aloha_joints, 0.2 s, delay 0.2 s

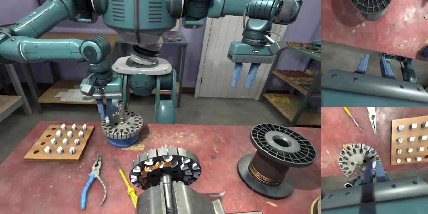R joints 62 32 -79 115 -114 94 72, 368 -79 92, 1 2 -100, 13 -99 -2, 11. L joints 75 83 -73 128 -90 94 -136, 332 340 206, -1 1 -100, 0 -100 -1, 33. Torso joints 391. Base. Camera 844 77 432, -85 3 -53, 0 100 4
[1.315, 1.448, -1.270, 2.230, -1.566, 1.641, -2.366, 0.30, 1.080, 0.550, -1.387, 2.002, -1.993, 1.643, 1.265, 0.10, 0.391, 0.000, 0.000, 0.000]

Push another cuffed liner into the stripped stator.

[1.315, 1.448, -1.270, 2.230, -1.566, 1.640, -2.366, 0.30, 1.068, 0.532, -1.404, 1.963, -2.003, 1.638, 1.253, 0.06, 0.391, 0.000, 0.000, 0.000]
